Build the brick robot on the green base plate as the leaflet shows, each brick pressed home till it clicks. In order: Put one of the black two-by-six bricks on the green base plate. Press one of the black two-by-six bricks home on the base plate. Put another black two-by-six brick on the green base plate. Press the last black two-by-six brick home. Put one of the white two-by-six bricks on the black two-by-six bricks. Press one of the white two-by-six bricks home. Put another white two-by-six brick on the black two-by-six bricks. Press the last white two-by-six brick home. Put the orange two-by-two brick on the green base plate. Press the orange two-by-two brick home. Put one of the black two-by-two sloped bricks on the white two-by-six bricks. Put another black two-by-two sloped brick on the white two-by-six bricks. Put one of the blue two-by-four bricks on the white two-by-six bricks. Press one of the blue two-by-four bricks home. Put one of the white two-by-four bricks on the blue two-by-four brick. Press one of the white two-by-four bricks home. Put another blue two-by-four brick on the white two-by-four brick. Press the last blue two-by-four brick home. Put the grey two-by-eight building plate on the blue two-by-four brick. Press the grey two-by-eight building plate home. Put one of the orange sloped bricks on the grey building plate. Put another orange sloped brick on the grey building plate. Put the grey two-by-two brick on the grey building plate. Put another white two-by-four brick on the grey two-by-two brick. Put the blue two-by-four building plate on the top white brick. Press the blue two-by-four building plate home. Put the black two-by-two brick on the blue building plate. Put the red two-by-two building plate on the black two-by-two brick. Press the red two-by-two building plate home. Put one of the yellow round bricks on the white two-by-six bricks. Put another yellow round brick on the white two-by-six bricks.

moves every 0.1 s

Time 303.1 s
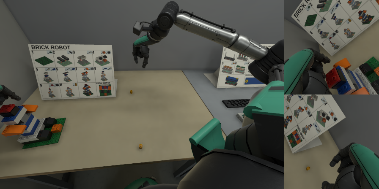C544 R501561365500600500436500577022t515521624i515573625m507544574r490540566l478539560e593530313 L387578305486599500517503402069t515512623i515398625m506457574r490460566l479461559e382536197 E466540

hold
L500497500t500491502i500504501
L500491500t500485501i500511501
L500485500t500484501i500512501
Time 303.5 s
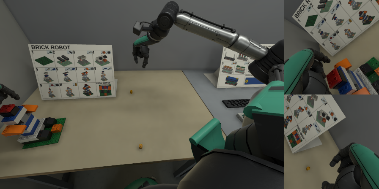C544 R502561365500600500436500577022t515521624i515573625m507544574r490540566l478539560e593530313 L387576305486599500517503402060t515504624i515401626m506457574r490460566l479461560e382536197 E466540

L500482500t500488500i500512500
L500484500500502500500t500488500i500512500
L500490500500508499500t500487500i500512500
L499496500499514497500t500488500i500511500
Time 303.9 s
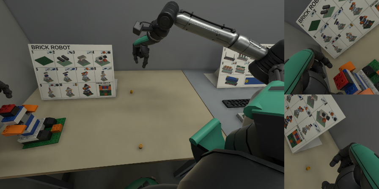C544 R501561365500600500436500577022t515521624i515573625m507544574r490540566l478539560e593530313 L387570305487599501512503401036t515488624i515417626m506457574r490460566l479461560e381534197 E466540

L499500499499517497500t500490500i500512500
L499500500499520496500t500495500i500507500
L499499500498522496500t500497499i500505499m500500499l500500499
L500499500499523496500t500501500i500503500m499500500l500499500
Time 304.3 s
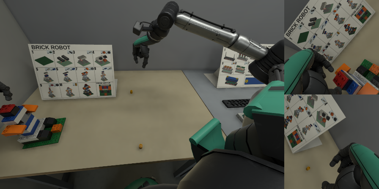C544 R501561365500600500436500577022t515521624i515573625m507544574r490540566l478539560e593530313 L387570305493600501482500402021t515479624i515428625m506457574r490460566l479461560e382536198 E466540

L500500500499522496500t500497500
L500500501499520496500t500498500i500503500e501501511
L499500500498518496500t500501500i499500500m500500501
L499499500499515497500t500499500i500502500l500501500
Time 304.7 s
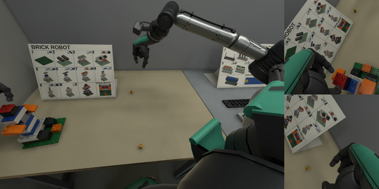C544 R502561365500600500436500577022t515521624i515573625m507544574r490540566l478539560e593530313 L387570305499600501453500412019t515477624i515430625m506457574r490460566l479460560e382537203 E466540

Lt501492499i501509498m501500499r500500499l500500499
L500500500500502500500t500498500i500501500m500499500r500500501l501500500
Lr500500501
hold
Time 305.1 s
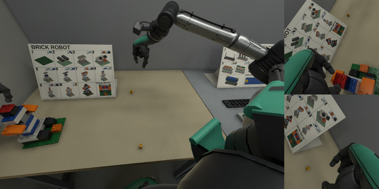C544 R502561365500600500436500577022t515521624i515573625m507544574r490540566l478539560e593530313 L387570305500600501446501416015t515475624i516432625m506456574r490460566l479461560e382537205 E466540

Lt500498500i500503500
Lt500491500i500510500
Lt500489500i500510500
Lt500496500i500504499r500500499
